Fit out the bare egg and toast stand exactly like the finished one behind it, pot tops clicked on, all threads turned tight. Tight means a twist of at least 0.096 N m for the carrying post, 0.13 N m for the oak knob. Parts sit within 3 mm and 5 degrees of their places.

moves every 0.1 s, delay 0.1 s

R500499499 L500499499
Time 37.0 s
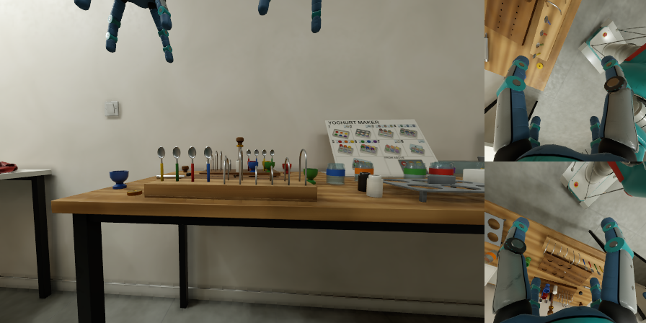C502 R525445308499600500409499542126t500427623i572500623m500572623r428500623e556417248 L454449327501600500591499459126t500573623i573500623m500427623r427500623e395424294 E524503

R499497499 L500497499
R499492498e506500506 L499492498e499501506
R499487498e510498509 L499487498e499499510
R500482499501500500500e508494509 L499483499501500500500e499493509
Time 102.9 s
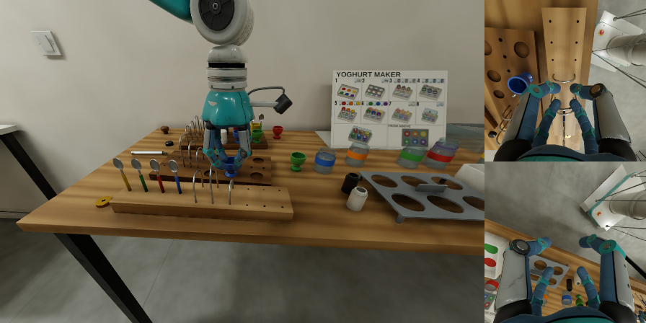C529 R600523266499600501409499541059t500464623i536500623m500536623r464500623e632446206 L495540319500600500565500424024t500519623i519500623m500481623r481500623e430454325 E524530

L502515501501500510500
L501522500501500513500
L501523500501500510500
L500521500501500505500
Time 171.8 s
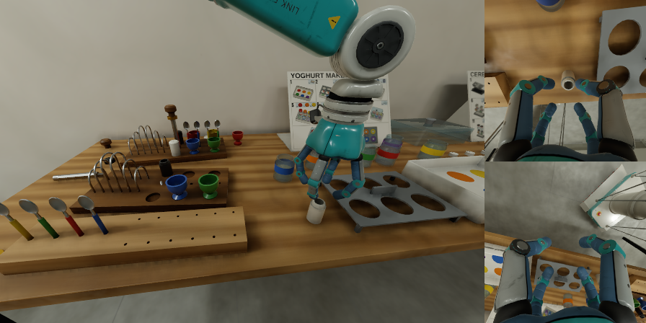C529 R600524266499600501409499541059t500464623i536500623m500536623r464500623e632447206 L538550310500600500570500572045t500529623i530500623m500471623r471500623e472467316 E524530

hold
L499500500
hold
hold
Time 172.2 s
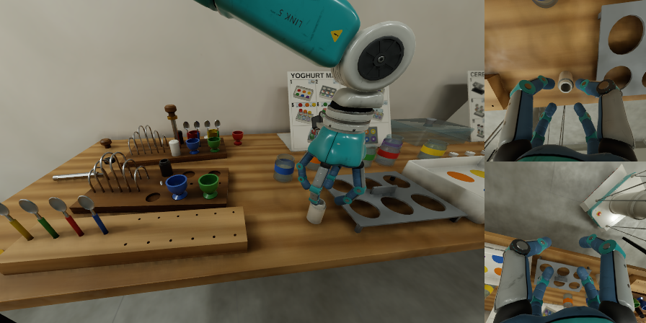C529 R600524266499600501409499541059t500464623i536500623m500536623r464500623e632447206 L539553310501600500570500571045t500529623i530500623m500471623r471500623e473469316 E524530

hold
L500503500
L501509500
L501515500
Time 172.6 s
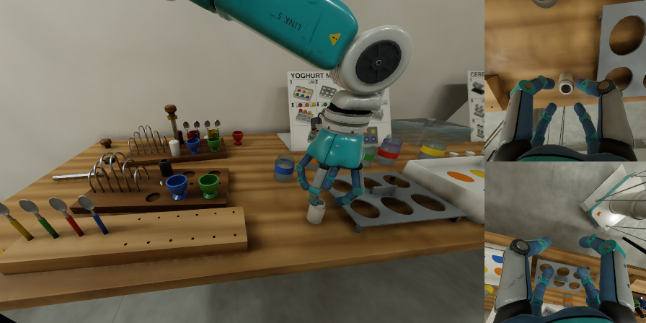C529 R600524266499600501409499541059t500464623i536500623m500536623r464500623e632447206 L539554311501600500570500572045t500529623i530500623m500471623r471500623e473469316 E524530

L500519500t500496500i496500500m500503500r503500500
L500517499t500497499i496500499r504500499
L500512499t500492498i489500497m500511497r511500497
L500505500t500499500i498500500m500501500r502500500
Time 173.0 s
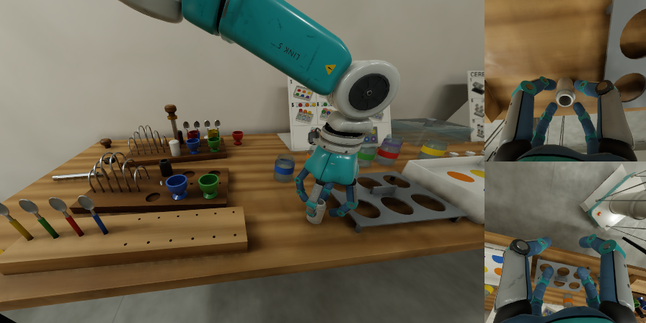C529 R600524266499600501409499541059t500464623i536500623m500536623r464500623e632447206 L539562311500600500570500572040t500527623i527500622m500473623r473500622e474474315 E524530

L500501499t500494498i491500497m500508497r508500497
Lt500503502i503500502m500497502r497500502
Lt500499501i499500501m500501501r501500501
Lt500493501i500500502m500506502r503500502
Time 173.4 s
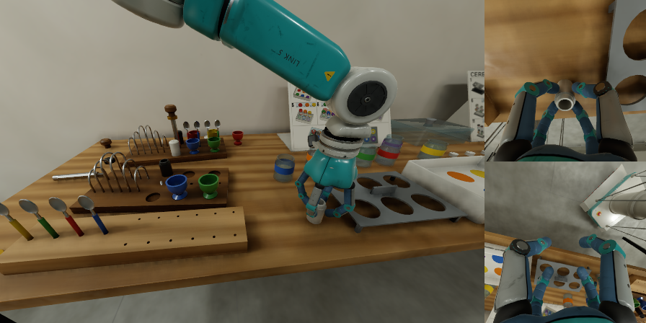C529 R600524266499600501409499541059t500464623i536500623m500536623r464500623e632447206 L539563311501600500570500571032t500524622i522500622m500478622r478500622e474476315 E524530

Lt500496500i497500501m500503501r503500501
Lt500495500i496500500m500504500r504500500
Lt500501500i495500500m500499500r505500500
Lt500497499i496500499m500505498r504500499
Lt500491496i488500495m500514494r512500495
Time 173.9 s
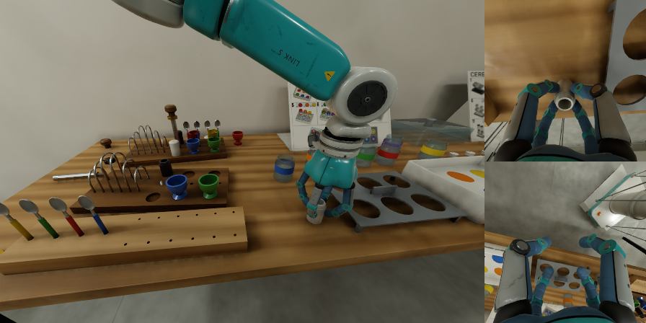C529 R600524266499600501409499541059t500464623i536500623m500536623r464500623e632447206 L539563311501600500570500571028t500520623i521500624m500479624r481500624e474476315 E524530

Lt500485493i480500489m500522489r519500489
Lt500484492i478500487m500523487r522500487
hold
Lm500522488
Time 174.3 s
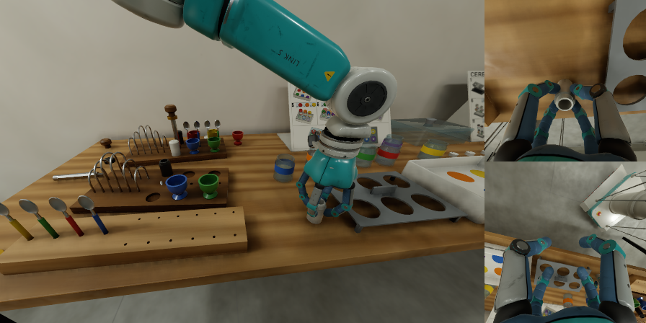C529 R600524266499600501409499541059t500464623i536500623m500536623r464500623e632447206 L539563311501600500570500571023t500518623i519500622m500482623r482500622e474476315 E524530

Li479500489
hold
L499497499
L499492500
L499485500
L497473499
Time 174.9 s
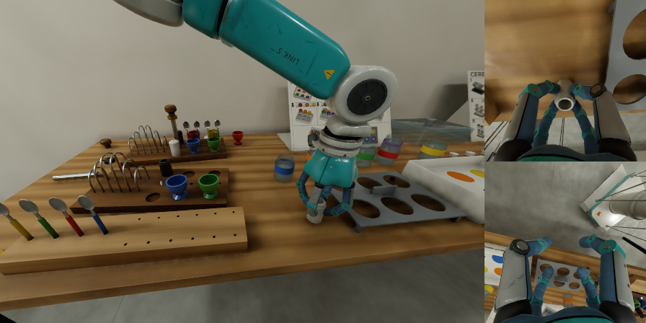C529 R600524266499600501409499541059t500464623i536500623m500536623r464500623e632447206 L539562311501600500570500571023t500518623i519500622m500482623r482500622e474475315 E524530

L492462498500499501500
L481457496
L469460495
L457470494
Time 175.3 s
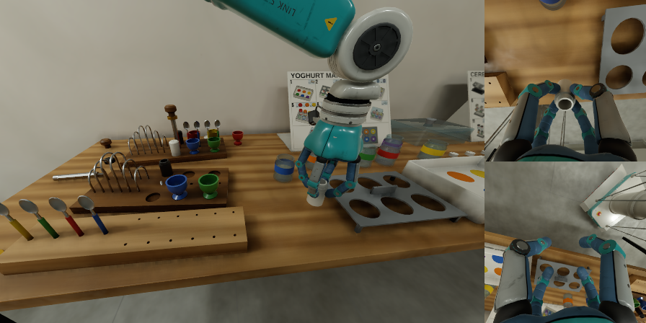C529 R600524266499600501409499541059t500464623i536500623m500536623r464500623e632447206 L535548310500600500569500572023t500518623i519500622m500482623r482500622e469464318 E524530

L450481493
L447491493
L446497494
L446499496e455489504
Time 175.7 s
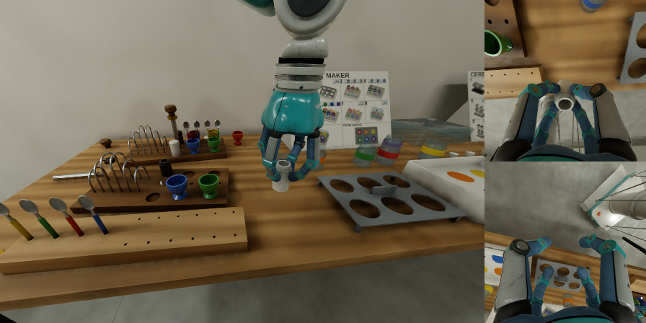C529 R600524266499600501409499541059t500464623i536500623m500536623r464500623e632447206 L515539308500600500569500572023t500518623i519500622m500482623r482500622e451454323 E524530

L446499500e453489501
L446498504
L447498507
L447499511
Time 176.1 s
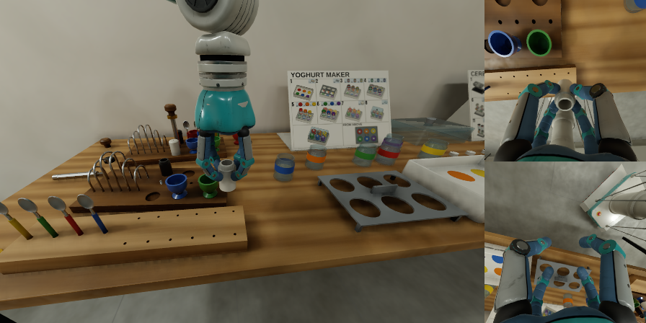C529 R600524266499600501409499541059t500464623i536500623m500536623r464500623e632446206 L491538308500600500569500572023t500518623i519500622m500482623r482500622e430449324 E524530

L448499514
L449500517e450496483
L451503519
L453510519
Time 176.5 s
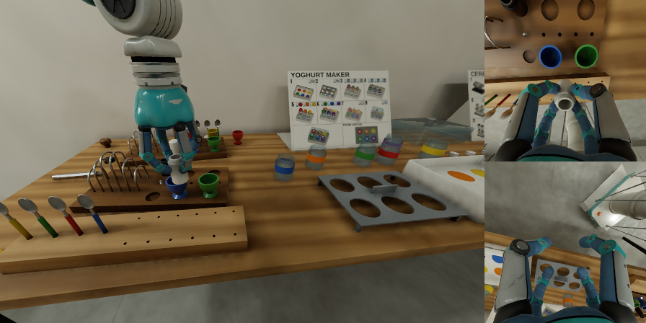C529 R600524266499600501409499541059t500464623i536500623m500536623r464500623e632446206 L469539315500600500569500572023t500518623i519500622m500482623r482500622e406448319 E524530

L457518517
L467526513
L480531508
L490526504
